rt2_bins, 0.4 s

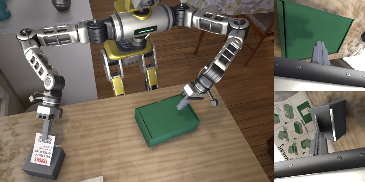R 426 -537 134, 68 -41 -61, -52 32 -79, 0. L 481 22 135, 1 -50 -86, 2 -86 50, 0. Base. Camera 882 -389 952, -53 26 -81, 36 93 6

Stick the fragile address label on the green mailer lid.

0 136 123 170 138 148 129 255 128 128 128 128 128 128 255 128 128 128
